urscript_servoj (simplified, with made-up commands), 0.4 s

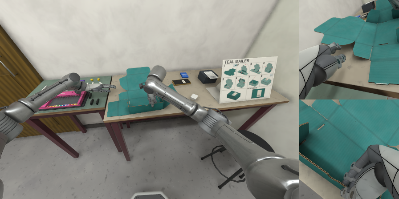R joints 52 21 -43 100 43 -105 51, 631 -39 915, -34 -7 -94, 92 19 -35, 0, tips 16 34 133, 23 47 132, 6 49 133, -11 48 129. L joints 51 56 -46 75 106 -53 -31, 738 302 888, -4 -28 -96, -68 71 -18, 39, tips 30 -105 101, 29 -154 105, 5 -165 110, -19 -157 105. Torso joints 719. Base. Camera 138 -2 1423, 73 -3 -69, -5 -100 0
right: servoj([0.9112, 0.3721, -0.7483, 1.7437, 0.7422, -1.8267, 0.8967])
right: rq_move(255)
right: set_thumb([0.016, 0.034, 0.133])
right: set_index([0.023, 0.047, 0.132])
right: set_middle([0.006, 0.049, 0.133])
right: set_ring([-0.011, 0.048, 0.129])
left: servoj([0.8898, 0.9721, -0.8027, 1.3123, 1.8560, -0.9177, -0.5441])
left: rq_move(159)
left: set_thumb([0.030, -0.105, 0.101])
left: set_index([0.029, -0.154, 0.105])
left: set_middle([0.005, -0.165, 0.110])
left: set_ring([-0.019, -0.157, 0.105])
set_torso([0.719])
set_base([0.000, 0.000, 0.0000])

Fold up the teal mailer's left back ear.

right: servoj([0.9055, 0.3708, -0.7554, 1.7400, 0.7389, -1.8200, 0.8943])
right: set_thumb([0.009, 0.066, 0.119])
right: set_index([0.020, 0.032, 0.124])
right: set_middle([0.006, 0.049, 0.132])
right: set_ring([-0.011, 0.048, 0.128])
left: servoj([0.9118, 0.9343, -0.7941, 1.2104, 1.8327, -1.0088, -0.8801])
left: rq_move(158)
left: set_ring([-0.019, -0.157, 0.104])
